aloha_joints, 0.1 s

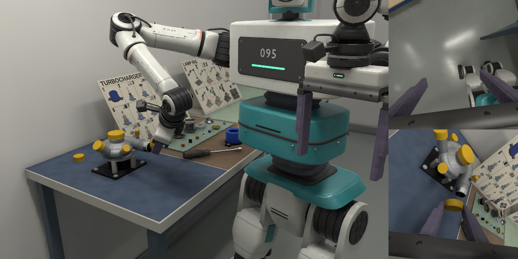R joints 107 33 -131 129 -84 101 140, 265 -326 114, -19 -70 -69, -68 -41 60, 43. L joints -10 121 33 139 -55 79 -122, 268 260 251, 0 0 -100, 0 -100 0, 128. Torso joints 386. Base. Camera 814 539 502, -59 -74 -32, -77 63 -3
[-0.179, 2.107, 0.571, 2.434, -0.964, 1.387, -2.131, 1.00, 1.875, 0.573, -2.281, 2.255, -1.473, 1.769, 2.435, 0.34, 0.386, 0.000, 0.000, 0.000]

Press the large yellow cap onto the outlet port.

[-0.179, 2.108, 0.572, 2.434, -0.963, 1.387, -2.131, 1.00, 1.801, 0.608, -2.357, 2.300, -1.592, 1.746, 2.640, 0.26, 0.386, 0.000, 0.000, 0.000]
